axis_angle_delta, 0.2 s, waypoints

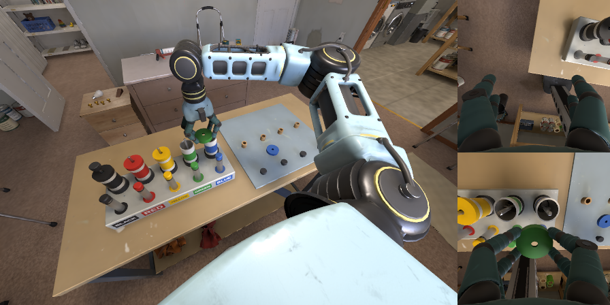R 457 -183 229, -1 -1 -100, -17 -98 2, 37, tips 20 -25 130, 19 28 131, -19 30 131, -19 -28 131. L 442 361 323, 0 0 -100, 0 -100 0, 112, tips 19 66 131, 19 -66 131, -19 -66 131, -19 66 131. Base. Head -35 52. Camera 115 -43 590, 50 -36 -79, -58 -81 0

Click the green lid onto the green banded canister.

right position: 5.1 5.2 -1.6; rotation: 0.85 -0.53 0.08 1.2; gripper: 2.3; thumb: -0.1 2.1 -0.8; index: 0.0 -3.4 -1.4; middle: 0.0 -3.6 -1.5; ring: 0.0 3.4 -1.5
left position: 0.0 0.0 0.0; rotation: -0.90 -0.41 0.15 0.1
base: 0.0 0.0 0.0
head: 0.4 -0.1
